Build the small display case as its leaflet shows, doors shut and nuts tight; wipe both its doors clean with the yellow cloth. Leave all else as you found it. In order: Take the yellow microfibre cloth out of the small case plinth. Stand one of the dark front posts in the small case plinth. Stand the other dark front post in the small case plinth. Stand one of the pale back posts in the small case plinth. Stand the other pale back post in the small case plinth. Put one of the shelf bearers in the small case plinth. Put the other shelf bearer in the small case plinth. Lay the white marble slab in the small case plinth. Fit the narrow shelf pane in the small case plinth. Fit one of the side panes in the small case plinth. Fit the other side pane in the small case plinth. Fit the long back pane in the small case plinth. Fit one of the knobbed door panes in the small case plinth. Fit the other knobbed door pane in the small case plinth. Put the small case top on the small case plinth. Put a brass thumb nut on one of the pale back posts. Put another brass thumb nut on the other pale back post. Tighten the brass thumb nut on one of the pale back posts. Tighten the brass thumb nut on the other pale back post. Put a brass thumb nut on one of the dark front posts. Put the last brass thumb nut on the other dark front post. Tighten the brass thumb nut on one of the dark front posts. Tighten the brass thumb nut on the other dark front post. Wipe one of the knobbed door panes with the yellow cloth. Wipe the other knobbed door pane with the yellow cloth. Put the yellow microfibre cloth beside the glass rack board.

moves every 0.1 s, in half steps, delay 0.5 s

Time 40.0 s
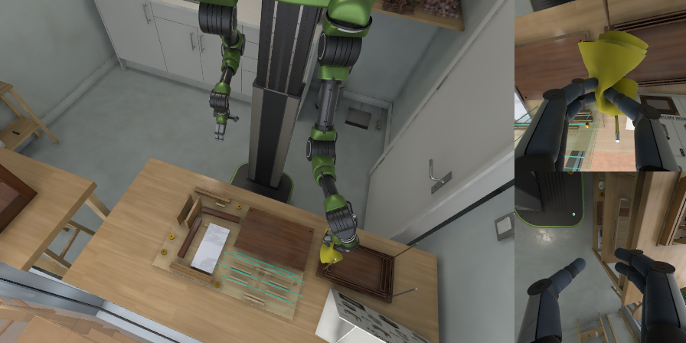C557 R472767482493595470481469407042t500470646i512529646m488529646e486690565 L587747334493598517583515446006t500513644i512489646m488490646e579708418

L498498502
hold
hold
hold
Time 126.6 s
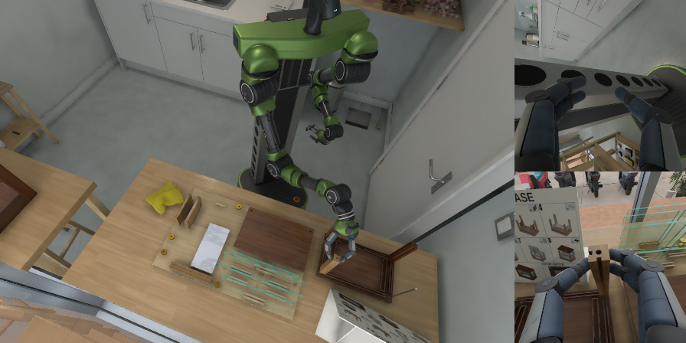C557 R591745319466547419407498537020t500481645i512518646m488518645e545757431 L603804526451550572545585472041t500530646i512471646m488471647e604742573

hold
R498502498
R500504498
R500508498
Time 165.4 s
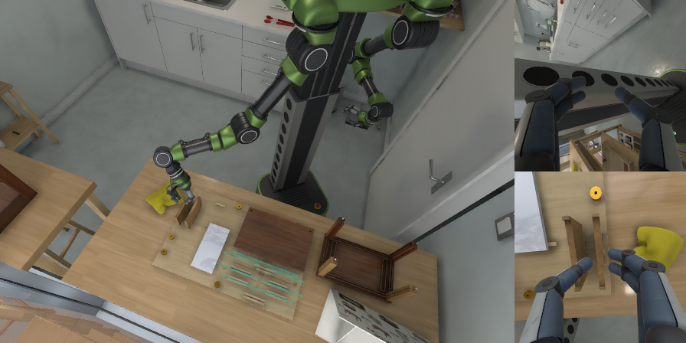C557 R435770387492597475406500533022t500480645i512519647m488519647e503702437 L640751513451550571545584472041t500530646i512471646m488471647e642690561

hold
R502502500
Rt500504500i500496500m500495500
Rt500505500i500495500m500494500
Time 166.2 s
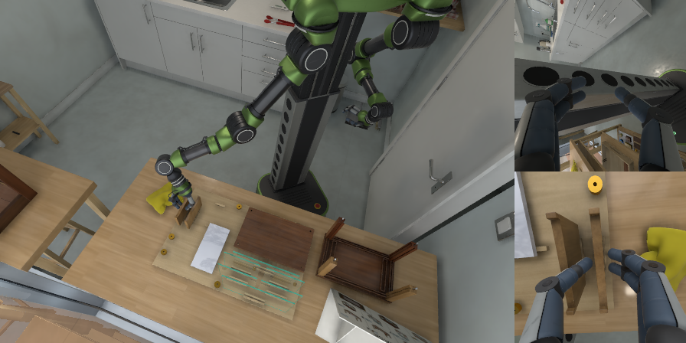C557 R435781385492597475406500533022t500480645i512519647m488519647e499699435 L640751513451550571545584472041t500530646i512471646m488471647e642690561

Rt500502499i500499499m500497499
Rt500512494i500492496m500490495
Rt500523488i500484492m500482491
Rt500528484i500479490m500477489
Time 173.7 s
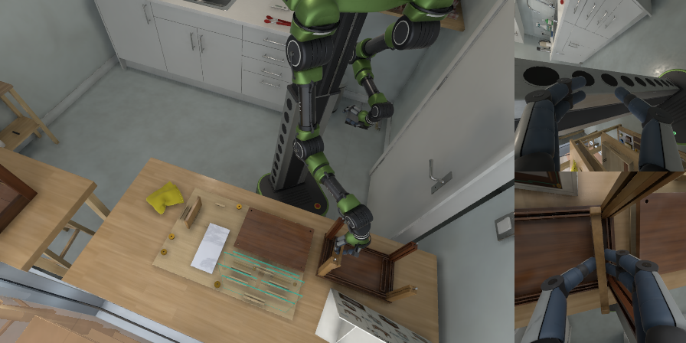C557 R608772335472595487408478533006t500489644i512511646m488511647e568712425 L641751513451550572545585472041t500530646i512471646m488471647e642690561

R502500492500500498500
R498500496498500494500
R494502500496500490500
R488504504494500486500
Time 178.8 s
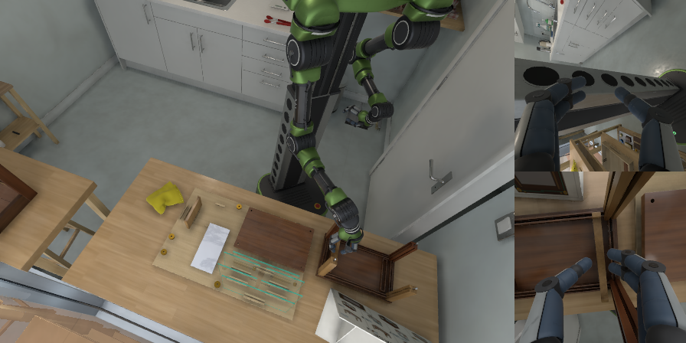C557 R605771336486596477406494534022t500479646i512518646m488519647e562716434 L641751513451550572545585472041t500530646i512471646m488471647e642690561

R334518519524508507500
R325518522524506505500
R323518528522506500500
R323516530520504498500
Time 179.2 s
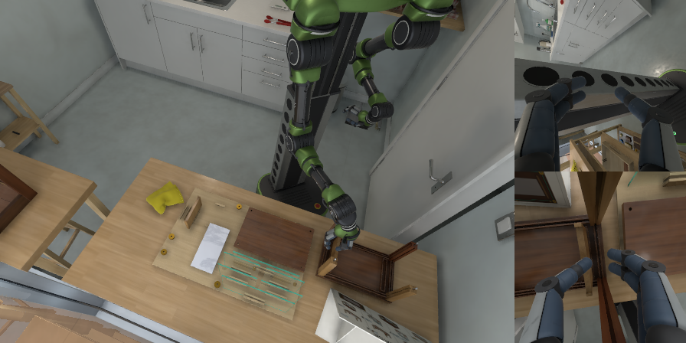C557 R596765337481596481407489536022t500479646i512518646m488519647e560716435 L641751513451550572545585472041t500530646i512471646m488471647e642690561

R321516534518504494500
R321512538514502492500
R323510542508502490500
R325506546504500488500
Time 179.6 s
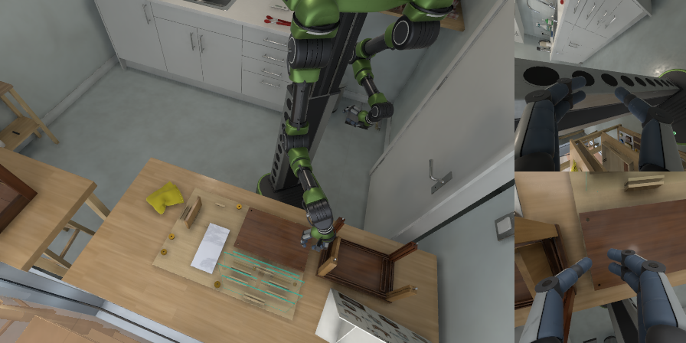C557 R570767339477597494409481538022t500479646i512518646m488519647e556716435 L641751513451550571545585472041t500530646i512471646m488471647e642690561

R325504550498500488500
R325500552494500490500
R327496558488500490500
R329490560484500492500
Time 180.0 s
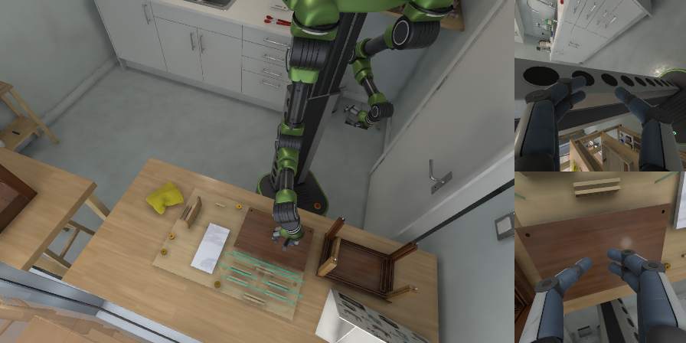C557 R541770344480598504410480538022t500479646i512518646m488519647e549716433 L641751513451550571545585472041t500530646i512471646m488471647e642690561

R331486566480498496500
R332482571478498498500
R336476577476498499500
R340472581476500503500
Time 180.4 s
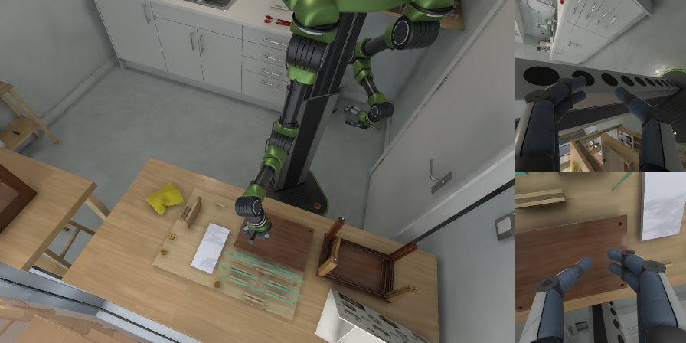C557 R513771351487599504408486538022t500479646i512518646m488519647e542715433 L640751513451550571545585472041t500530646i512471646m488471647e642690561

R344468585476498505500
R354466589478498508500
R376474587484492506500
R404486578490490502500
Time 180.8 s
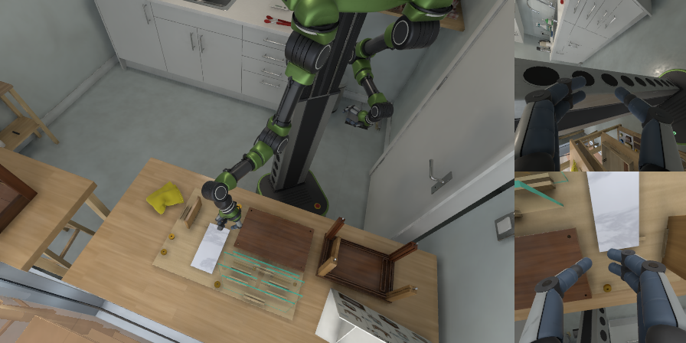C557 R485769360492599494408494538022t500479646i512518646m488519647e532714434 L640751513451550571545584472041t500530646i512471646m488471647e642690561

R441512553
R471530525
R492532506502498500500
hold
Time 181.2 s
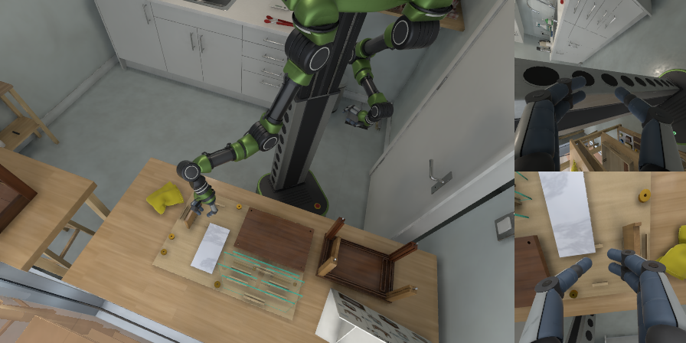C557 R459765373491598480407499537022t500479646i512518646m488519647e521711436 L640751513451550571545584472041t500530646i512471646m488471647e642690561

hold
hold
hold
hold
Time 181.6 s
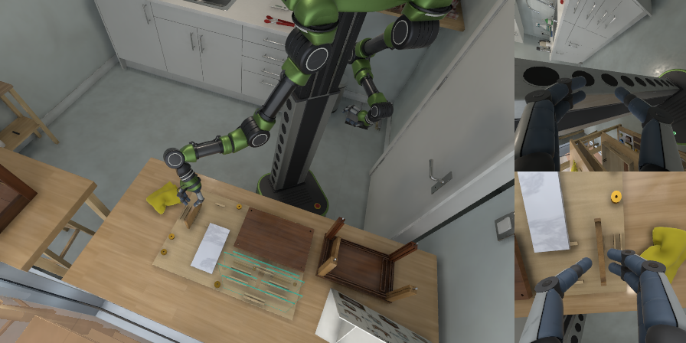C557 R446765382491596475406500533022t500479646i512518646m488519647e513708438 L640751513451550571546584472041t500530646i512471646m488471647e642690561

hold
hold
R504498500
hold
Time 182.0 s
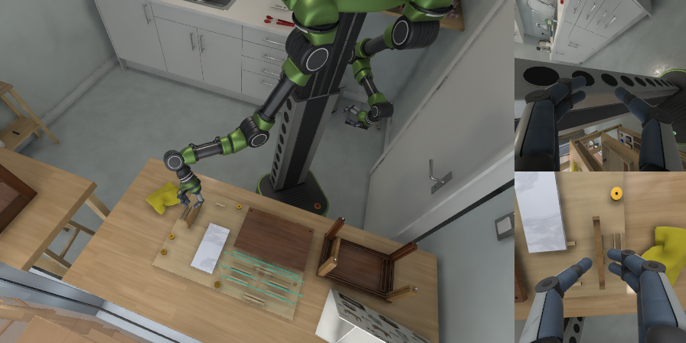C557 R446768382491597476406500533022t500479646i512518646m488519647e513708437 L640751513451550571545584472041t500530646i512471646m488471647e642690561

R504498500
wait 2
R502508500
R504518500
R504532500
R504542500
R504548498498500500500
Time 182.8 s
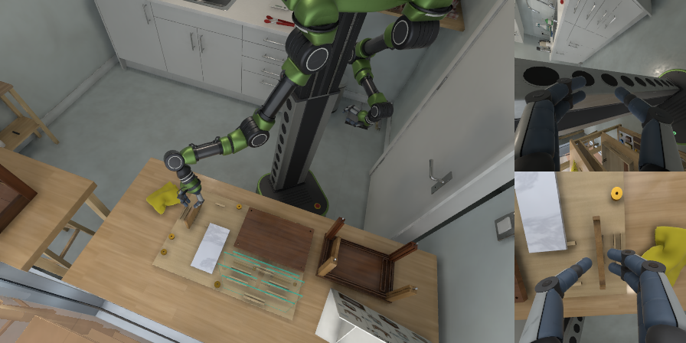C557 R446768382491597476406500533022t500479646i512518646m488519647e513708437 L640751513451550571546584472041t500530646i512471646m488471647e642690561

R502550498
R502544498
R500536498
R502522498
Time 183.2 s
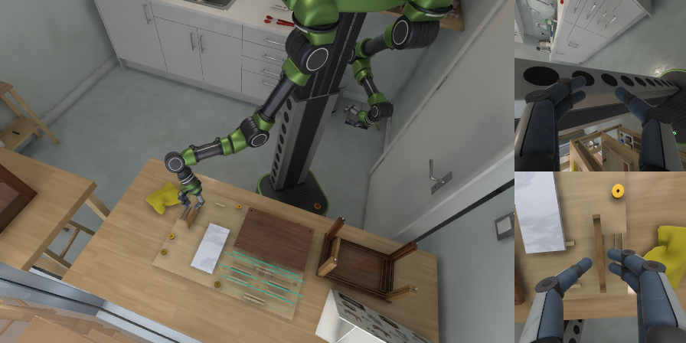C557 R447771382491597476406500533022t500479646i512518646m488519647e513708437 L640751513451550571546584472041t500530646i512471646m488471647e642690561

hold
hold
R502500500t500505500i500497501m500495500
Rt500506500i500496501m500494500
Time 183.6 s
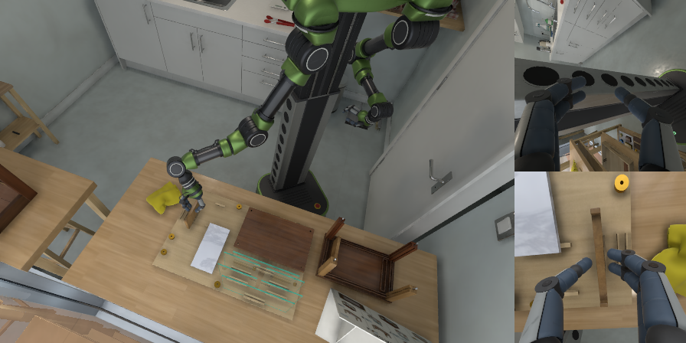C557 R447779382492597475406500533022t500479646i512518646m488519647e511707437 L640751513451550571546584472041t500530646i512471646m488471647e642690561

Rt500506500m500494500
Rt500506500i500494500m500494500
Rt500506500i500494500m500494500
Rt500501499i500494499m500499499
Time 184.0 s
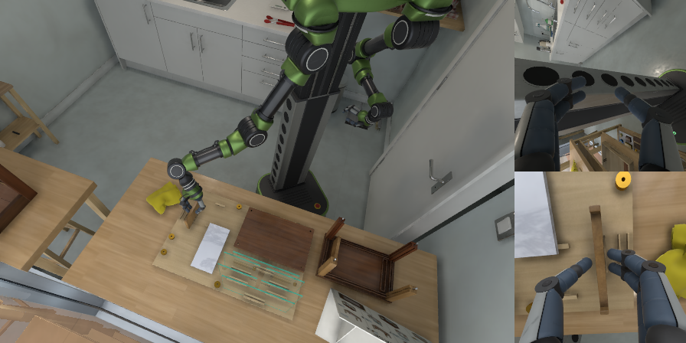C557 R447781381491596475406500533022t500480646i512518646m488519647e511707436 L640751513451550571545584472041t500530646i512471646m488471647e642690561

Rt500506497i500495498m500494498
Rt500517491i500488494m500486493
Rt500527485i500481490m500479490
Rt500528484i500479489m500478489
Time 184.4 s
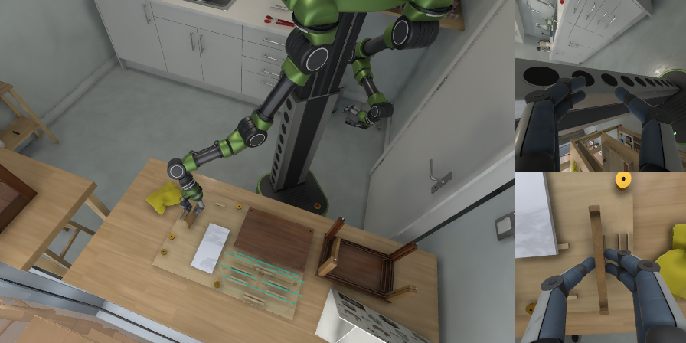C557 R446782381491596475406500533010t500486646i512513647m488513647e511706436 L640751513451550572546584472041t500530646i512471646m488471647e642690561

hold
Rm500478489
Rt500526485
hold
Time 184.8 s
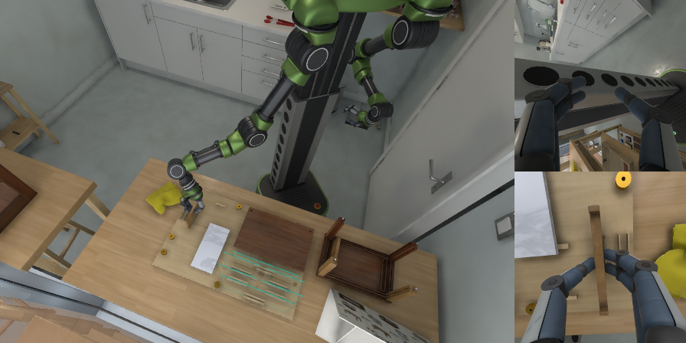C557 R446782381491596475406500533007t500488645i512511647m488511647e511706436 L640751513451550572546584472041t500530646i512471646m488471647e642690561

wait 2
R502488500502502506500
R504476500504502510500
R504454500
R504436498
R508424488
R515424474
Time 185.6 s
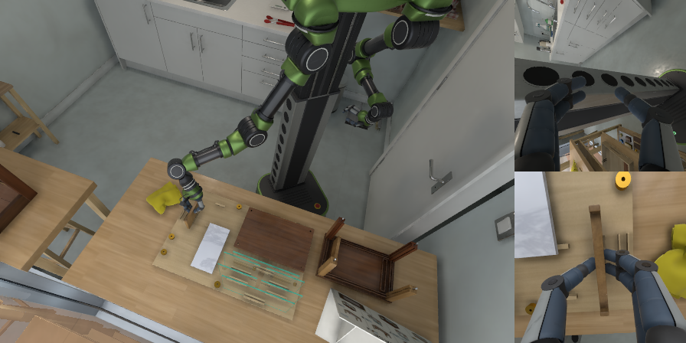C557 R446782381491596475406500533006t500488644i512511646m488511646e511707436 L640751513451550572546584472041t500530646i512471646m488471647e642690561

R527428455502498498500
R537430435504496496500
R552428413506496496500
R564422399508498496500
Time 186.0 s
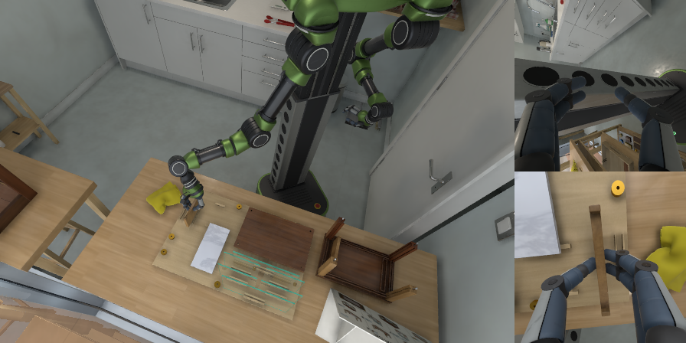C557 R447774381487596477406495534006t500489644i512511646m488511647e514709437 L640751513451550572545584472041t500530646i512471646m488471647e642690561

R576416390510502496500
R586410386512504496500
R592406384512506498500
R596404386510508498500
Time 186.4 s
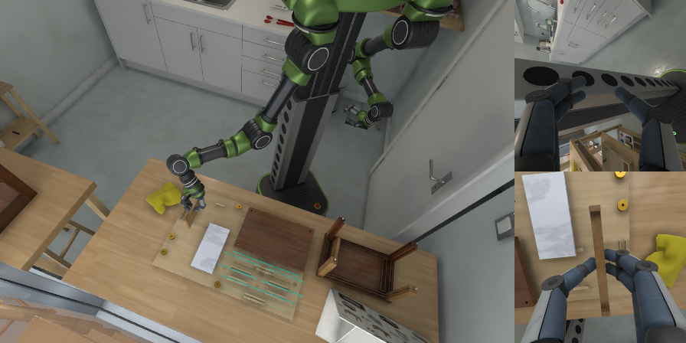C557 R451763374488597478406496533006t500489644i512511646m488511647e516709435 L640751513451550572546584472041t500530646i512471646m488471647e642690561

R602404390508510500500
R606404394506510498500
R614408398504510498500
R618412402502510498500t500525487i500478489m500477489
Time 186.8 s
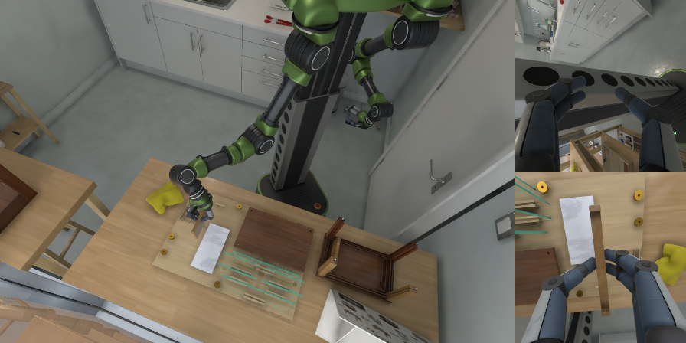C557 R463750356489598484406495533006t500489644i512511646m488511647e517707427 L640751513451550572545584472041t500530646i512471646m488471647e642690561

R626416409500512498500
R630420413498512496500
R636422417498510496500
R638424421496510494500
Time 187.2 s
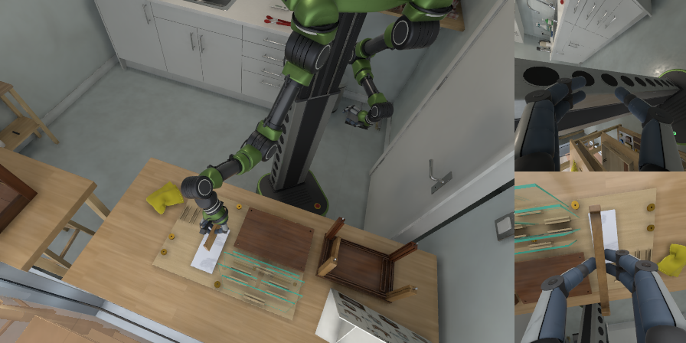C557 R479735338489599490408493538006t500489644i512511646m488511647e520704417 L640751513451550572545584472041t500530646i512471646m488471647e642690561

R636426427494510494500
R629430435492510494500
R613438448492508494500
R593450462494506494500
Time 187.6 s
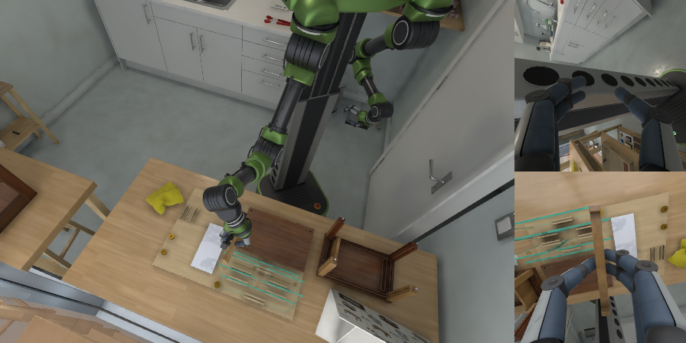C557 R499722323489599491410494544006t500489644i512511646m488511647e526700407 L640751513451550572545584472041t500530646i512471646m488471647e642690561

R558466479
R530482491
hold
hold
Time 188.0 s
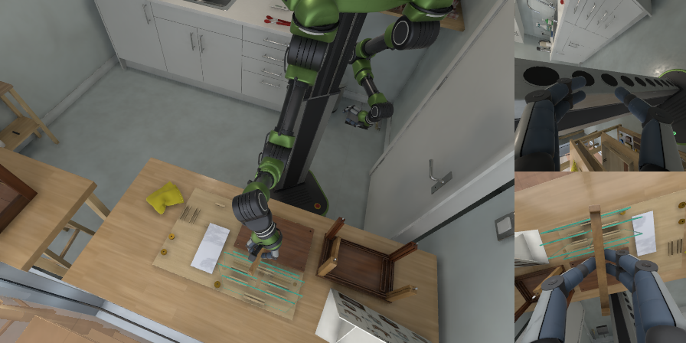C557 R521710311492599489413498549006t500489644i512511646m488511647e533697398 L640751513451550572545585472041t500530646i512471646m488471647e642690561

hold
hold
hold
hold
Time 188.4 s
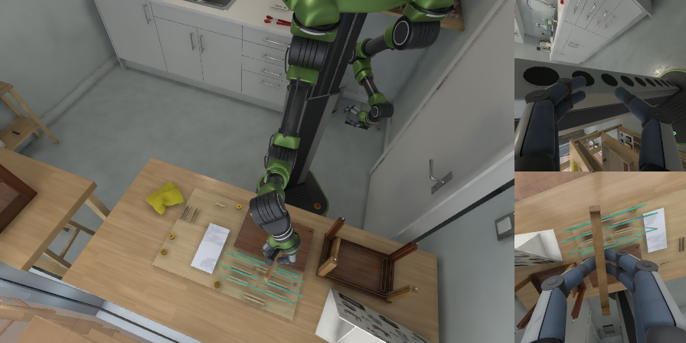C557 R530705307494599488414501551006t500489644i512511646m488511647e537694395 L641751513451550572545585472041t500530646i512471646m488471647e642690561

R502496506
hold
hold
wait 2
R500502504 L500504502
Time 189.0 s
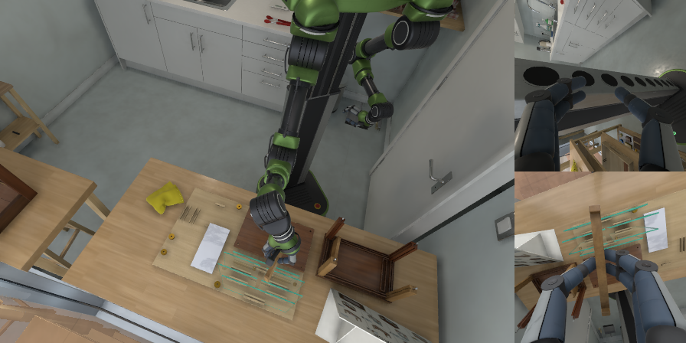C557 R531705307494599488414501551006t500489644i512511646m488511647e537694395 L640751513451550572545585472041t500530646i512471646m488471647e642690561

R500514504e500518502 L500518502e500518500
R500532504e500536502 L502536502e500536500
R500550504e500552502 L502554504e498550500
R500562504e502560504 L502564502e498556498
R502562502e502560504 L500564502e500556498
R502558502e502558504 L500560502e500556498
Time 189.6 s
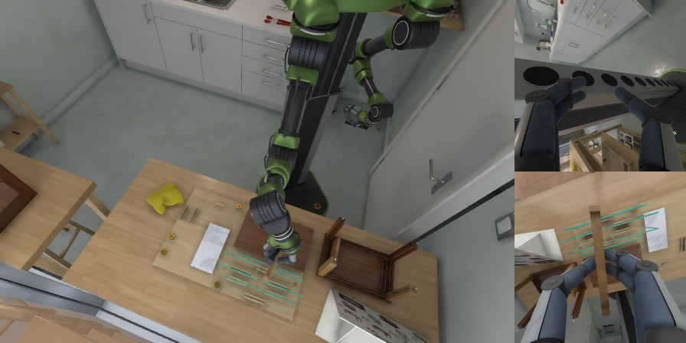C557 R531705307494599488414501551006t500489644i512511646m488511647e537695395 L640751513451550572545585472041t500530646i512471646m488471647e642690561

R502548502e500554500 L500552504e500554502
R502534504e498548496 L502538504e500548504
hold
hold
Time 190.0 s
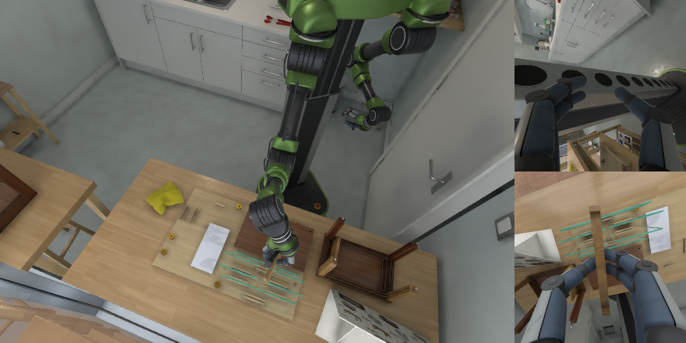C557 R530713308494599488414501551006t500489644i512511646m488511647e537701395 L640759513451550572545584472041t500530646i512471646m488471647e642697560

L500502502
hold
hold
hold
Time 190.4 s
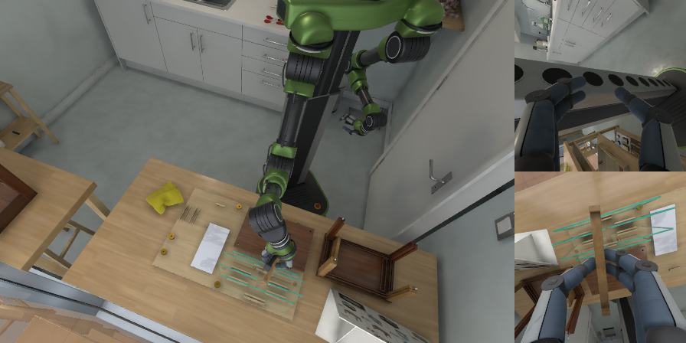C557 R531722307494599488414501551006t500489644i512511646m488511647e537710395 L640767513451550572545585472041t500530646i512471646m488471647e642705560

R526500493500502498500
R558502481498504496500
R601504468498506494500
R631504461498506494500t500524488i500478488m500476488
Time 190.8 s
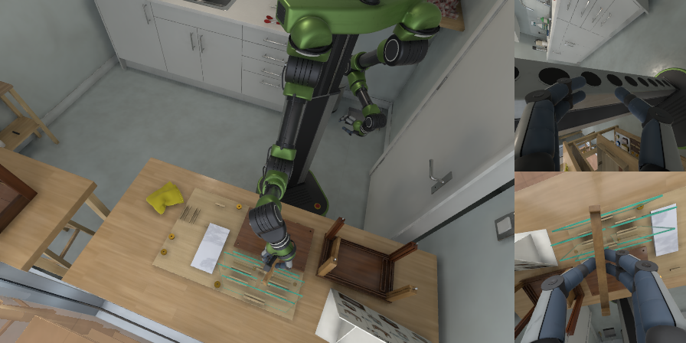C557 R531722308494599488414501551006t500489644i512511646m488511647e537712395 L640768513451550572545584472041t500530646i512471646m488471647e642707561

R655506459498506492500
R669506462496506490500
R677512470496504490500
R678518480498502490500
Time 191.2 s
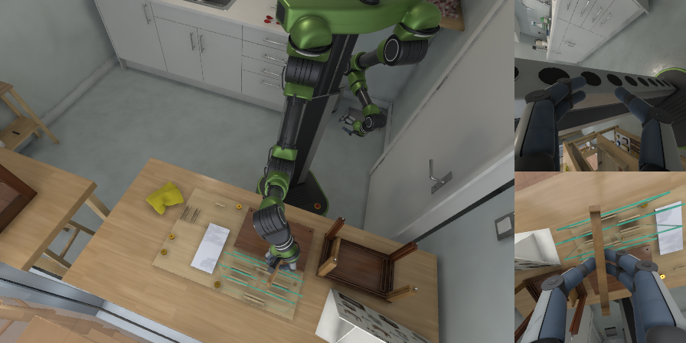C557 R536723306495599488414502552006t500489644i512511646m488511647e539712394 L640768513451550572546584472041t500530646i512471646m488471647e642707561

R676530494500498490500
R674540504
R672552514500496494500
R670562522500494496500
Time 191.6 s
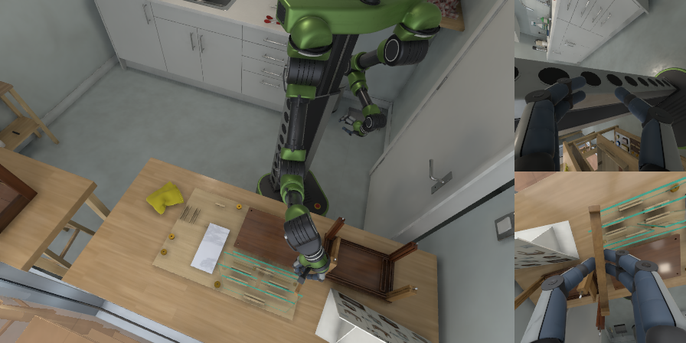C557 R560724299499599487416506555006t500488645i512511646m488511647e548711392 L640768513451550572545585472041t500530646i512471646m488471647e642707561

R665572527498494498500
R661578531496492500500
R657582533492490502500
R655584537490488504500
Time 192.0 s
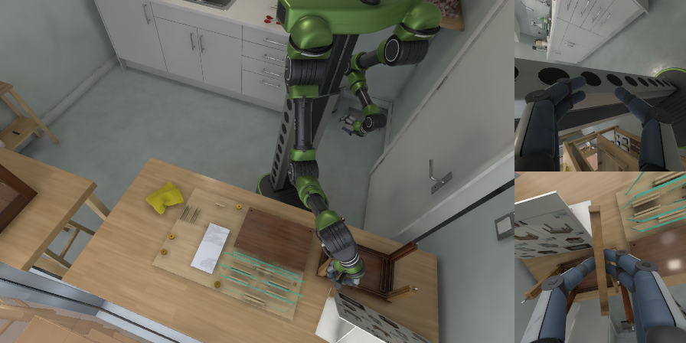C557 R589730298503599488417510554006t500488645i512511646m488511646e560711392 L640768513451550572545584472041t500530646i512471646m488471647e642707561

R651582543486486504500
R645580549484484506500
R633574553484482504500
R617570552486482504500
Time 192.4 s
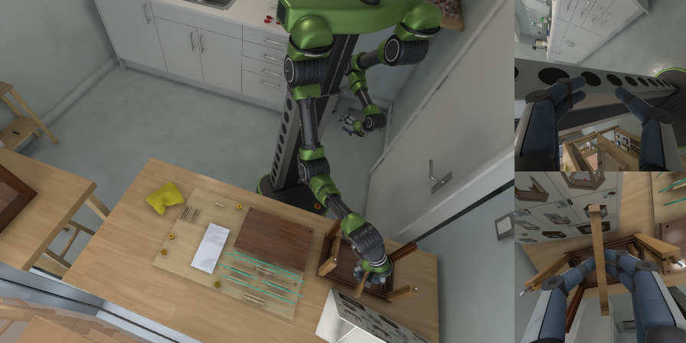C557 R616741302504599487415510551006t500488645i512511646m488511646e571712396 L641768513451550572545585472041t500530646i512471646m488471647e642707561

R595566548490486502500
R571564539492488500500
R543560527
R520554514
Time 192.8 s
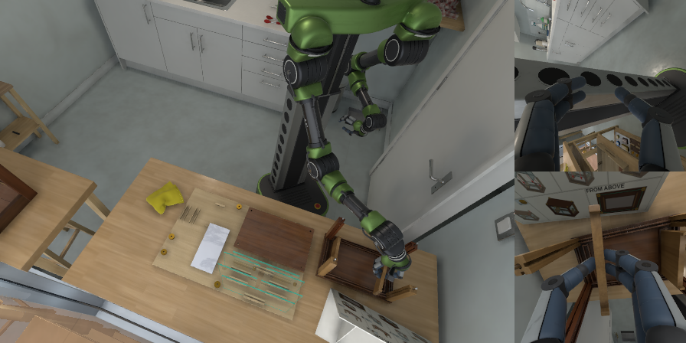C557 R640755309503598481411511544006t500488645i512511646m488511646e581714402 L641768513451550572545585472041t500530646i512471646m488471647e642707561

R506538506
hold
hold
hold
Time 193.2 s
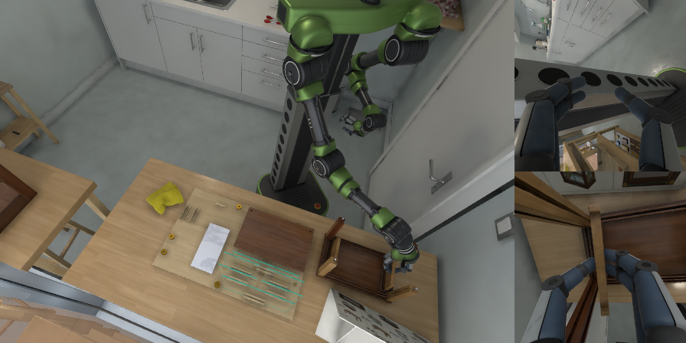C557 R655766316503597476407512536006t500488645i512511646m488511646e587714406 L641769513451550572545585472041t500530646i512471646m488471647e642707561

hold
hold
hold
R496498500
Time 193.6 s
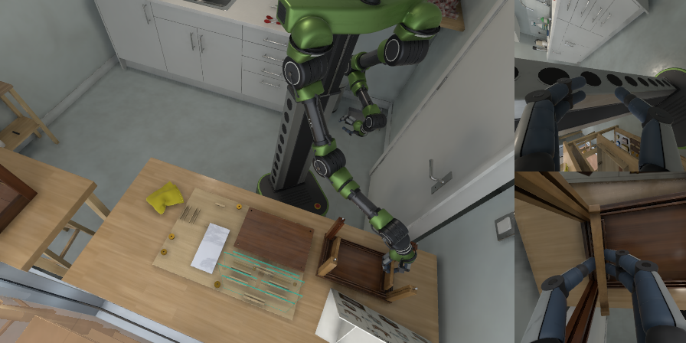C557 R657772317504597475407512535006t500488645i512511646m488511646e588714407 L641768513451550572545585472041t500530646i512471646m488471647e642707561

hold
R496498500
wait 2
R498500502
R496504504
R496508506
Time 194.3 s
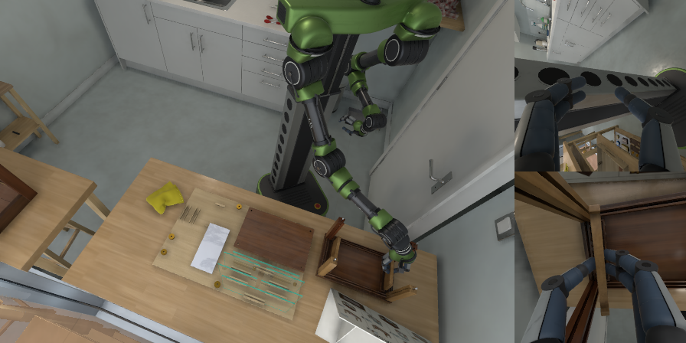C557 R657772317504597475407513535006t500488645i512511646m488511646e588714407 L641768513451550572545585472041t500530646i512471646m488471647e642707561

R494510508498498500500
R496510508
R496510506
R496508502
R494506500
R490502498
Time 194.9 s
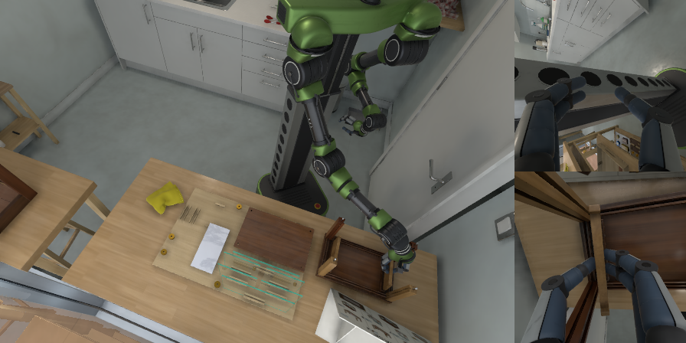C557 R657773317504597475407513535006t500488645i512511646m488511646e588714407 L641768513451550572545585472041t500530646i512471646m488471647e642707561

R490498496
R494500496502500502500
R500500496504500508500
R506504496506500514500
